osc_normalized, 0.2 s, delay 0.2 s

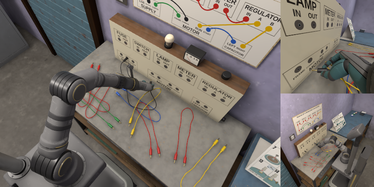R 613 -6 876, 64 12 -76, 18 -98 0, 1, tips 12 29 104, 18 47 106, 6 38 53. Base. Camera 144 -317 1739, 39 32 -86, 63 -78 0

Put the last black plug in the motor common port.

[0.015, -0.001, -0.006, -0.002, -0.004, -0.012, 1.00, -0.008, -0.048, 0.024, -0.009, 0.055, 0.028, 0.000, 0.000, 0.000, 0.000, 0.000, 0.000]
